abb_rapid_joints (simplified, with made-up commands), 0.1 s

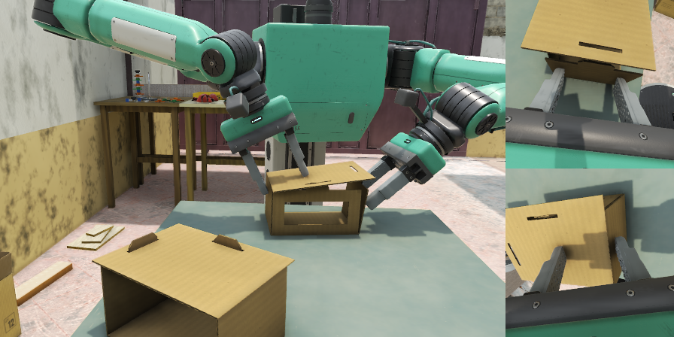R joints 119 57 -124 117 -66 54 -125, 525 -216 82, 7 42 -91, -12 -90 -43, 60. L joints 83 29 -91 101 -71 45 -37, 540 -76 52, -10 -73 -67, -99 13 0, 60. Torso joints 552. Camera 1132 -382 254, -95 18 -24, 19 98 1
T_ROB_R: MoveAbsJ [118.7,57.5,-123.8,116.6,-66.5,53.5,-125.0], v10, fine, tool0;
T_ROB_R: g_MoveTo 60.3;
T_ROB_L: MoveAbsJ [83.0,28.7,-91.3,101.2,-70.9,44.6,-36.6], v10, fine, tool0;
T_ROB_L: g_MoveTo 60.3;
Set_torso [552.4];

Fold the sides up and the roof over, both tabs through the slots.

T_ROB_R: MoveAbsJ [118.7,57.4,-123.8,116.6,-66.5,53.5,-125.0], v10, fine, tool0;
T_ROB_L: MoveAbsJ [83.0,28.4,-91.3,101.3,-71.1,44.4,-36.1], v40, fine, tool0;
